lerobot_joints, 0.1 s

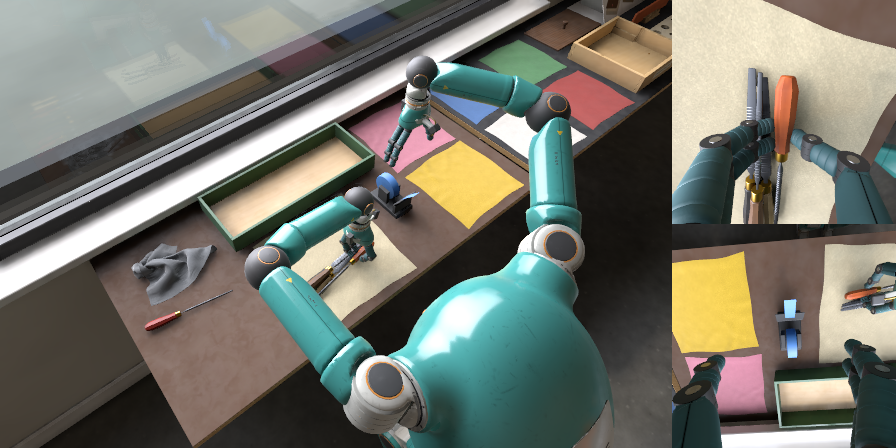R joints 132 77 -85 89 -70 99 131, 543 -274 250, 0 0 -100, 0 100 0, 126, tips 0 -75 146, 12 74 147, -12 74 147. L joints 117 33 -86 93 -87 78 -86, 470 -41 30, -1 -1 -100, -98 -18 1, 14, tips 0 15 144, 12 -16 146, -12 -16 145. Torso joints 370. Base. Camera -69 425 1119, 49 -35 -80, -61 -79 -2
{"right_j1.pos": 132.2, "right_j2.pos": 76.8, "right_j3.pos": -85.0, "right_j4.pos": 88.7, "right_j5.pos": -70.3, "right_j6.pos": 98.5, "right_j7.pos": 131.4, "right_grip.pos": 100, "right_thumb_x.pos": 0.0, "right_thumb_y.pos": -74.9, "right_thumb_z.pos": 145.6, "right_index_x.pos": 11.5, "right_index_y.pos": 73.6, "right_index_z.pos": 146.7, "right_middle_x.pos": -11.5, "right_middle_y.pos": 73.6, "right_middle_z.pos": 146.7, "left_j1.pos": 117.2, "left_j2.pos": 33.4, "left_j3.pos": -86.3, "left_j4.pos": 92.5, "left_j5.pos": -86.9, "left_j6.pos": 78.0, "left_j7.pos": -85.7, "left_grip.pos": 11, "left_thumb_x.pos": 0.0, "left_thumb_y.pos": 14.8, "left_thumb_z.pos": 143.9, "left_index_x.pos": 11.5, "left_index_y.pos": -15.9, "left_index_z.pos": 145.6, "left_middle_x.pos": -11.5, "left_middle_y.pos": -15.6, "left_middle_z.pos": 145.3, "t1.pos": 370.3, "forward.pos": 0.0, "left.pos": 0.0, "turn_left.pos": 0.0}

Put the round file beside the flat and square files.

{"right_j1.pos": 132.2, "right_j2.pos": 76.9, "right_j3.pos": -85.0, "right_j4.pos": 88.7, "right_j5.pos": -70.3, "right_j6.pos": 98.5, "right_j7.pos": 131.4, "right_grip.pos": 100, "right_thumb_x.pos": 0.0, "right_thumb_y.pos": -74.9, "right_thumb_z.pos": 145.6, "right_index_x.pos": 11.5, "right_index_y.pos": 73.6, "right_index_z.pos": 146.8, "right_middle_x.pos": -11.5, "right_middle_y.pos": 73.6, "right_middle_z.pos": 146.8, "left_j1.pos": 117.0, "left_j2.pos": 33.3, "left_j3.pos": -86.4, "left_j4.pos": 92.5, "left_j5.pos": -87.2, "left_j6.pos": 77.8, "left_j7.pos": -85.7, "left_grip.pos": 0, "left_thumb_x.pos": 0.0, "left_thumb_y.pos": -3.6, "left_thumb_z.pos": 134.9, "left_index_x.pos": 11.5, "left_index_y.pos": 1.0, "left_index_z.pos": 138.6, "left_middle_x.pos": -11.5, "left_middle_y.pos": -0.7, "left_middle_z.pos": 139.3, "t1.pos": 370.3, "forward.pos": 0.0, "left.pos": 0.0, "turn_left.pos": 0.0}
